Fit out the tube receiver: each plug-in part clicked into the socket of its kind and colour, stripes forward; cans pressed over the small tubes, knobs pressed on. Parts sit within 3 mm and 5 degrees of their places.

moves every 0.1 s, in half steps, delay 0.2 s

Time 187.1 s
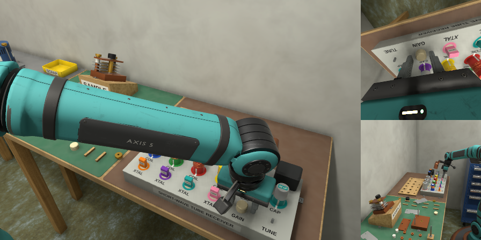C536 R539637348510598518412500548042

hold
hold
R497502500
hold
R497502500
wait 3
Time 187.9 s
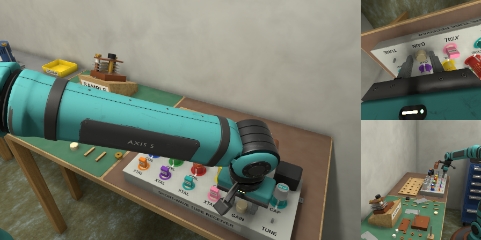C536 R539638348510598518412500548042

R490464504
R476434512
R434428533499500501500
R393448556497500503500
R362476573494500503500
R347492578494500503500
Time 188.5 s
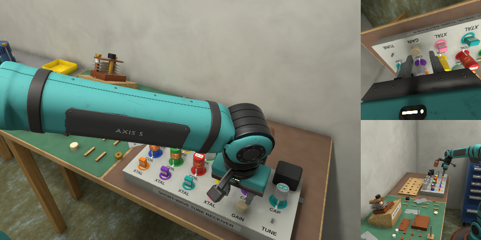C536 R531629352509598517412500548042

R345498581494500503500
R343500582496500504500
R343502582494500506500
R342502581494498506500
R342504581494498506500
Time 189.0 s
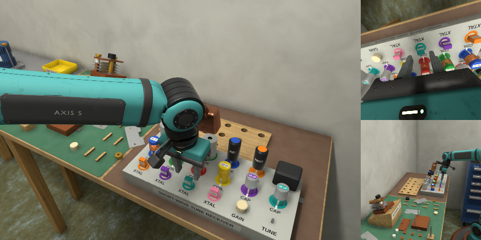C536 R500628369508599513412501548042

R343502582496500504500
R346502580496500504500
R347502578496500504500
R352502577496500504500
R354502577497500506500
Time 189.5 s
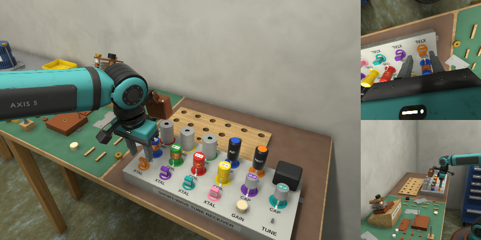C536 R468629385505600508412501548042

R357502574497500506500
R359502573497500506500
R362502573497500506500
R360504574496500504500
R359510573496500504500
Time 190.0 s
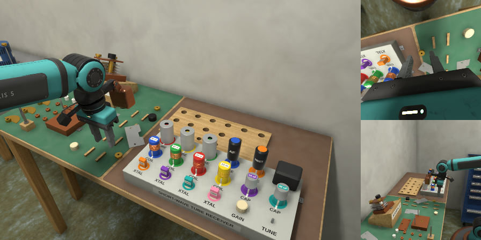C536 R440629401503600504412501548042

R359528573494500506500
R372548566
R406566549497500506500
R440572530
R471558514
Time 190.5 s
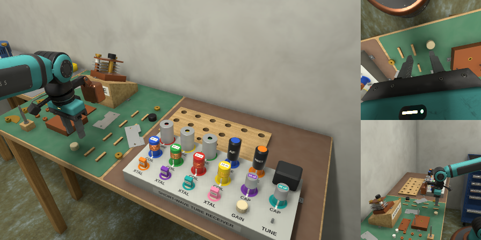C536 R413636414502600501412501548042

R489536505500500503500
hold
hold
R499500499
hold
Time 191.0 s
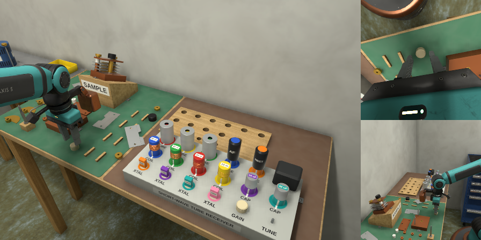C536 R410644416500600500412500548042

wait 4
R501498499
hold
hold
hold
R500514500
R501528499
R501536499
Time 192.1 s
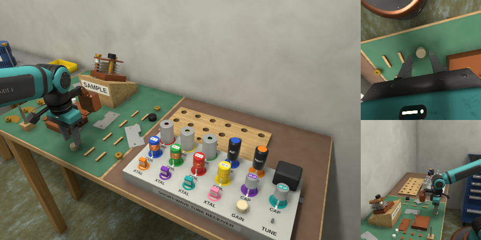C536 R410644416500600500412500548042

R500532497
R499522499
hold
hold
hold
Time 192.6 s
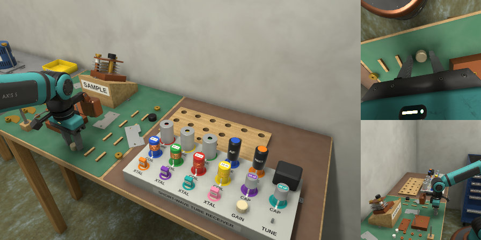C536 R411650416500600500412500548042

hold
R499498499500500500460
R499498499500500500460
R499498499500500500470
hold
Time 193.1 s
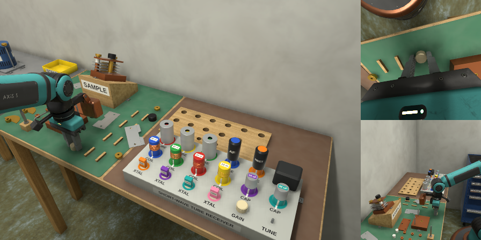C536 R410650416500600500412500548026

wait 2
R501462499
R504426496
R529394483
R559392466
R597414445
R623444431
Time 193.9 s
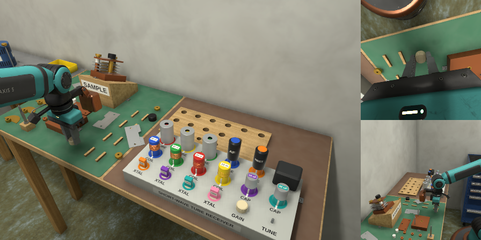C536 R413639415500600500412500548026

R637470423
R644484422
R644492422
R643494420
R644494419
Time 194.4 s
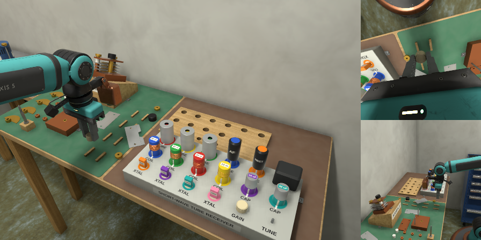C536 R438630402498600501412498548026

R646494417
R648494418
R650494416
R651492418
R650494416
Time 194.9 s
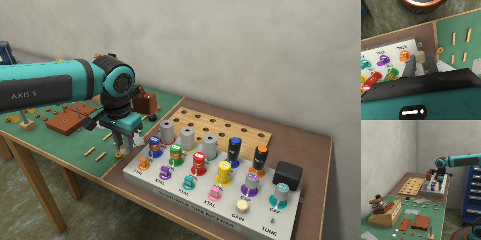C536 R467628386499600501412498548026

R650494416
R650494416
R651494415
R653494416
R650494416
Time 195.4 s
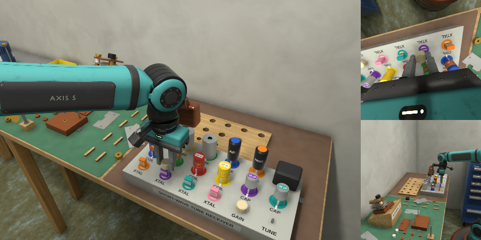C536 R498627369499600501412499548026

R650494416
R648494418
R648496418
R647502419
R641510422
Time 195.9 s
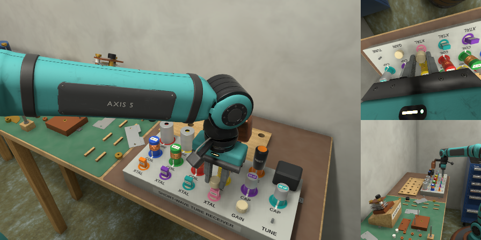C536 R528626353499600501412499548026

R618528435
R586542453
R549544472
R521534488
R506518494
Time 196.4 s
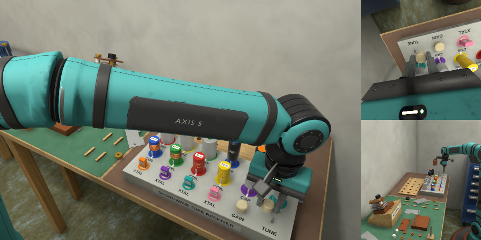C536 R553630339499600501412499548026

R500508500
hold
hold
hold
hold
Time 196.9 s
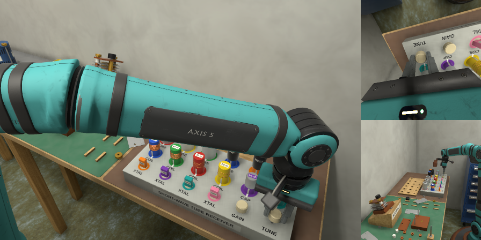C536 R555634338499600500412499548026

hold
hold
R496496501
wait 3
R497502500
R497508500
R497516500
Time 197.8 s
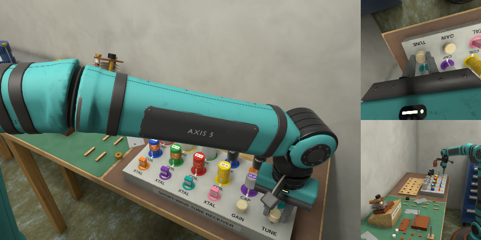C536 R555634339499600500412499548026

R497526500
R497536500
R497544500
R497534500
R497528500
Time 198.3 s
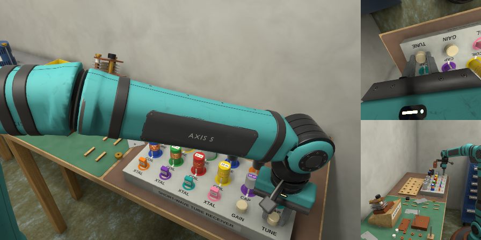C536 R555638339499600500412499548026

R497512500500500500500
R497496500
R497492500
hold
hold
hold
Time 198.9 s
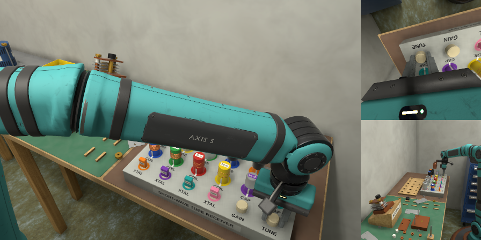C536 R555639339500600500412500548026

R497492500500500500516
hold
hold
hold
R497484500
R497458500
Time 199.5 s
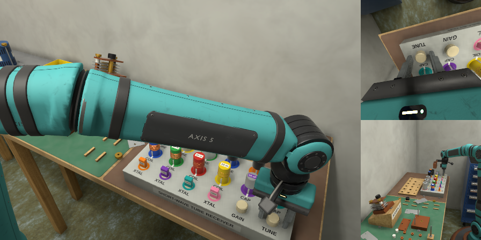C536 R555638339499600500412500548042

R496426496
R493398493
R490384487
R488376484
R486384480
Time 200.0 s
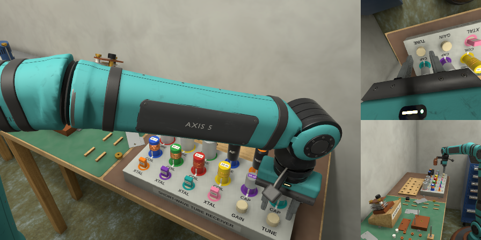C536 R554624338499600500412499548042

R488400481
R490428484
R493458490
hold
hold
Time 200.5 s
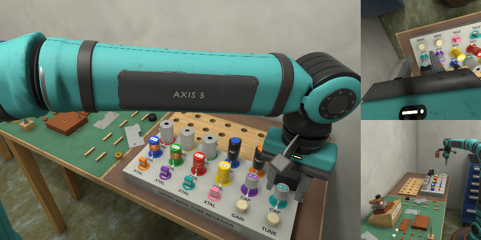C536 R552605334500600500412500548042

hold
hold
hold
hold
hold
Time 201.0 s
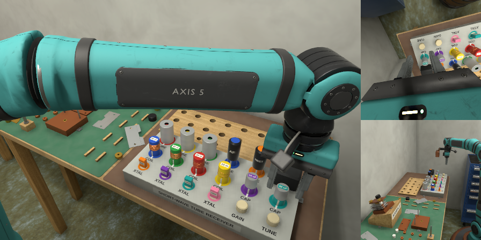C536 R552605334499600500412499548042

hold
hold
hold
hold
hold
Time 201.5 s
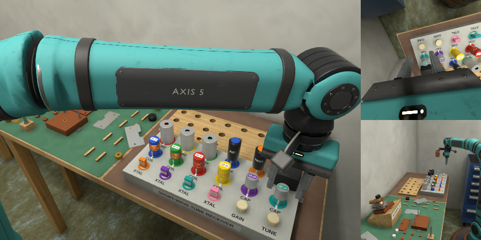C536 R552605334499600500412499548042

done
